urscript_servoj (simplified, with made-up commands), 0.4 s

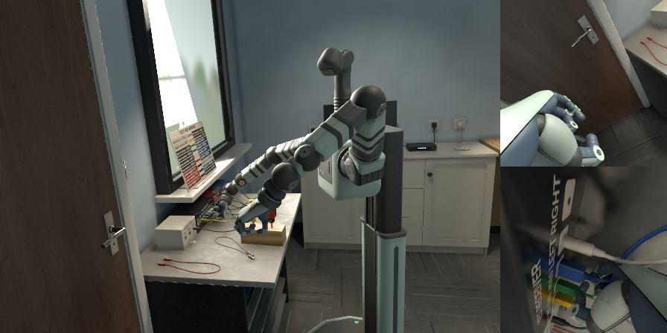R joints 63 59 76 50 4 -44 81, 585 -428 49, 81 58 -2, -12 13 -98, 0, tips 13 32 90, 16 46 91, 6 38 53, -8 36 47. L joints 169 34 -22 107 -7 -26 -39, 475 383 307, -3 -17 -99, -99 16 0, 13, tips 14 -21 91, 14 -58 92, 6 -37 62, -8 -34 56. Torso joints 734. Base. Camera 590 1300 739, -13 -96 -25, -98 16 -8
right: servoj([1.1076, 1.0372, 1.3308, 0.8659, 0.0754, -0.7752, 1.4055])
right: rq_move(255)
right: set_thumb([0.013, 0.032, 0.090])
right: set_index([0.016, 0.046, 0.091])
right: set_middle([0.006, 0.038, 0.053])
right: set_ring([-0.008, 0.036, 0.047])
left: servoj([2.9436, 0.5932, -0.3911, 1.8681, -0.1219, -0.4475, -0.6748])
left: rq_move(212)
left: set_thumb([0.014, -0.021, 0.091])
left: set_index([0.014, -0.058, 0.092])
left: set_middle([0.006, -0.037, 0.062])
left: set_ring([-0.008, -0.034, 0.056])
set_torso([0.734])
set_base([0.000, 0.000, 0.0000])

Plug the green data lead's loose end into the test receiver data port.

right: servoj([1.1076, 1.0538, 1.3352, 0.8937, 0.0627, -0.7512, 1.4016])
right: rq_move(244)
right: set_thumb([0.014, 0.025, 0.091])
right: set_index([0.015, 0.052, 0.092])
right: set_middle([0.006, 0.037, 0.060])
right: set_ring([-0.008, 0.035, 0.052])
left: servoj([2.9455, 0.5925, -0.3920, 1.8706, -0.1217, -0.4465, -0.6750])
left: rq_move(211)
left: set_middle([0.006, -0.036, 0.062])
left: set_ring([-0.009, -0.034, 0.056])
set_base([0.000, 0.000, 0.0004])
